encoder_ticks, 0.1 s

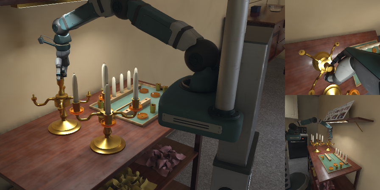R joints 7 60 55 65 60, 707 -42 1007, -24 55 -80, 32 -73 -60, 21, tips 16 22 124, 15 72 125, 7 45 63. Torso joints 735. Base. Camera -178 981 1503, 38 -83 -40, -90 -43 2
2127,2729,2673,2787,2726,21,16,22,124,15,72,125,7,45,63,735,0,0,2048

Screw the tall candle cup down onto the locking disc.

2124,2687,2755,2752,3025,6,17,32,122,16,62,124,7,45,63,735,0,0,2048
